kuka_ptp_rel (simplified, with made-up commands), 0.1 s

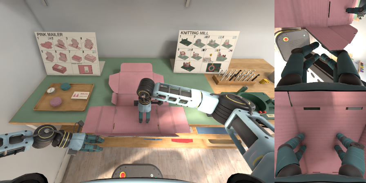R joints 63 24 -83 99 -115 90 74, 415 -35 816, 0 0 -100, -100 -1 0, 81, tips 19 -48 131, 19 49 131, -19 48 131, -19 -49 131. L joints -7 95 -44 131 -47 28 -103, 245 181 817, 0 -77 -64, 0 -64 77, 4, tips 19 10 131, 19 -10 131, -19 -10 131, -19 9 131. Torso joints 677. Base. Head 0 51. Camera 126 1 1371, 63 0 -78, 0 -100 0

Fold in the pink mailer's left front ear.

R: GRIP(79.1)
L: PTP_REL {A1 0.63, A2 0.61, A3 0.03, A4 -0.50, A5 1.63, A6 0.85, A7 -1.03}
L: GRIP(3.8)
